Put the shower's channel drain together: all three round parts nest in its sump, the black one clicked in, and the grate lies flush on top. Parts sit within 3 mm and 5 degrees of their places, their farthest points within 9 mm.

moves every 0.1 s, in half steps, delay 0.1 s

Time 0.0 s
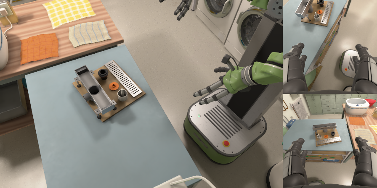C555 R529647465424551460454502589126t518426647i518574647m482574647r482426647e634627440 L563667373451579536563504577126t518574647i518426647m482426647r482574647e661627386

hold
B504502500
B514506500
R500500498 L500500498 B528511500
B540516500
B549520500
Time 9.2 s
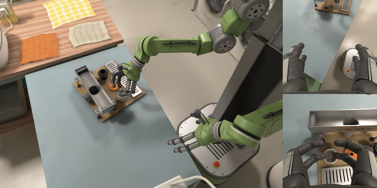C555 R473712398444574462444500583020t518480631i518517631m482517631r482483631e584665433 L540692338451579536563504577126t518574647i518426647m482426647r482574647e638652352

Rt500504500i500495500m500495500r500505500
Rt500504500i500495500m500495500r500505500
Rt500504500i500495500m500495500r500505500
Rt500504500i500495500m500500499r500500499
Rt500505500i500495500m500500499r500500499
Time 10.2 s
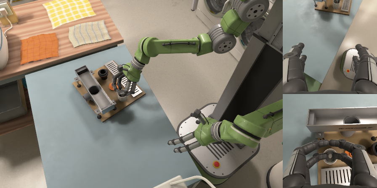C555 R473712398444574462444500583000t518493632i518506631m482513631r482488631e584665433 L540692338451579536563504577126t518574647i518426647m482426647r482574647e638652352

hold
R502496500t500501497i500494497m500495498r500505498
R502484500
R502470500t500503499
R502448502
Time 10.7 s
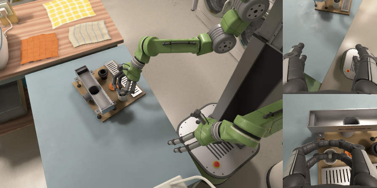C555 R473710398444574462444500583000t518492630i518504630m482512630r482489630e585665433 L540692338451579536563504577126t518574647i518426647m482426647r482574647e638652352

R502430502t500502499i500497498
R502414500
R496410502
R472430516
R444454529
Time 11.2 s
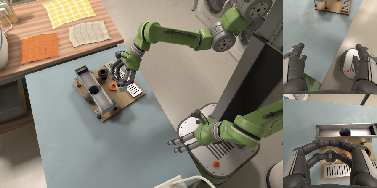C555 R472692399444574462444500583000t518492631i518504631m482512630r482489630e583662433 L540692338451579536563504577126t518574647i518426647m482426647r482574647e638652352

R426476539
R426488539
R442494531i500497498
R462496522t500501498
R484496512
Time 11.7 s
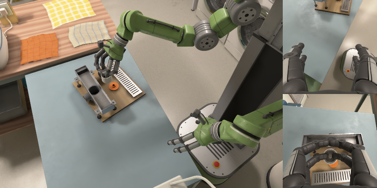C555 R455687407444574462444500583000t518492631i518504630m482512630r482489631e566660432 L540692338451580536563504577126t518574647i518426647m482426647r482574647e638652352

Rt500501499
hold
R502498500i500498499
hold
hold
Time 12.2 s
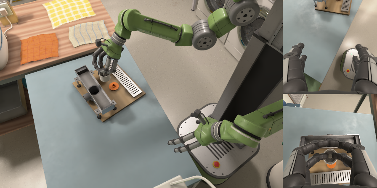C555 R454687408444574462444500583000t518491630i518504630m482512630r482489631e564659432 L540692338451579536563504577126t518574647i518426647m482426647r482574647e639652352

hold
hold
R486498488
R466498474
R446496461
R440500459500500502500
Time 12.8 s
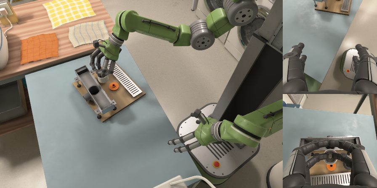C555 R451687406444574462444500583000t518491630i518504630m482512630r482489631e560659432 L540692338451579536563504577126t518574647i518426647m482426647r482574647e639652352

R454514467
R474530482
R492540494
R500540500
R504540500
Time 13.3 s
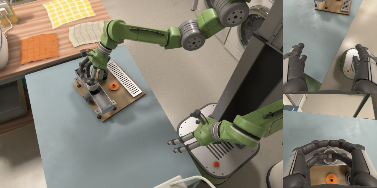C555 R440693399444574462444500583000t518491630i518504630m482512630r482489631e551657430 L540692338451580536563504577126t518574647i518426647m482426647r482574647e639652352

R504536500
R502534500
R502534500
R502534500
R502532500
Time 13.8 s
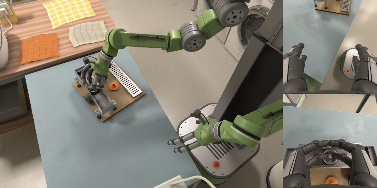C555 R440703399444574462444500583000t518491630i518504630m482512630r482489631e552659430 L540692338451579536563504577126t518574647i518426647m482426647r482574647e639652352

R502530502
R502528502
R502516500
R502504500
hold
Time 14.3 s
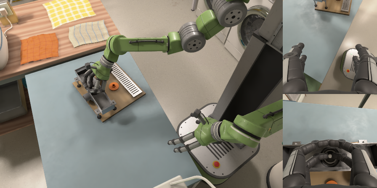C555 R440710399444573462444500583000t518491630i518504630m482512630r482489631e552660430 L540692338451579536563504577126t518574647i518426647m482426647r482574647e639652352

Rt500501499
hold
Ri500499499m500496499
Rt500498500i500504500m500499499r500501499
Rt500492501i500512501m500504500r500496500
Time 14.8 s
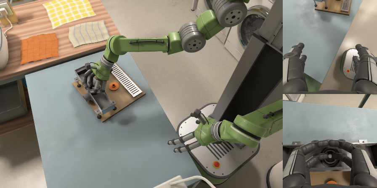C555 R440710399444573462444500583000t518491630i518504630m482512631r482489631e552660430 L540692338451579536563504577126t518574647i518426647m482426647r482574647e639652352

Rt500488502i500516501m500507500r500493500
Rt500491500m500507500r500493500
Ri500507500
Rt500500499i500502500m500502500r500498500
hold
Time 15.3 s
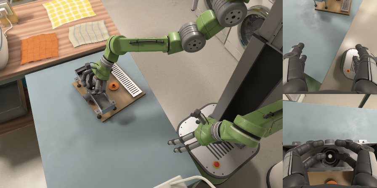C555 R440710399444573462444500583024t518480631i518520631m482519631r482481631e552660430 L540692338451579536563504577126t518574647i518426647m482426647r482574647e639652352

hold
Ri500499500
Rt500501500
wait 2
R502480500t500496500i500503500m500504500r500496500
R504460502t500491500i500509500m500509500r500491500
R508444516t500490501i500510500m500510500r500490500
R514446536t500494500
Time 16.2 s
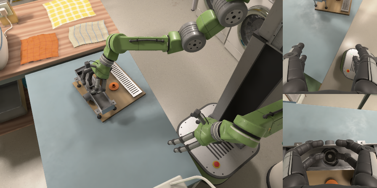C555 R440707399443573462444500583029t518477630i518522631m482523631r482477631e553660430 L540692338451580536563504577126t518574647i518426647m482426647r482574647e639652352

R521464566t500497500
R529488590
R531498602
R531502600
R525520582
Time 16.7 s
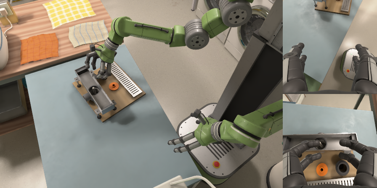C555 R446700417443573462444500583043t518470631i518530631m482530631r482470631e558660435 L540692338451579536563504577126t518574647i518426647m482426647r482574647e639652352

R519538560500500500500
R512544532
R506540512500500500500
R502522502
R502506500
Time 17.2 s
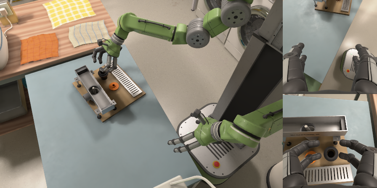C555 R450708430444573461444500583044t518470631i518530631m482530631r482470631e560661437 L540692338451579536563504577126t518574647i518426647m482426647r482574647e638652352

hold
hold
hold
R498510498
R494522496
R494526498
